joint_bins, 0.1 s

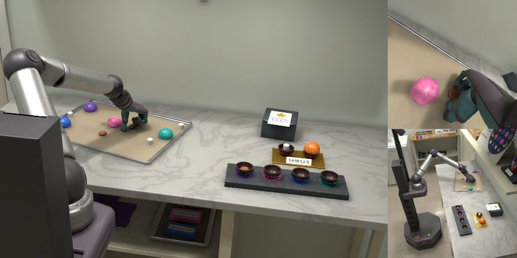R joints -38 58 -56 84 51 28 0, 686 4 0, 0 0 -100, 89 -45 0, 23, tips 17 20 106, 16 74 107, 6 44 74, -10 40 66, -22 39 59. Torso joints 614. Base. Camera -783 -416 763, 89 12 -45, 15 -99 4

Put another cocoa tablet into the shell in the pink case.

128 128 128 128 128 128 128 43 128 128 128 128 128 128 128 128 128 128 128 128 128 128 128 128 128 128 128
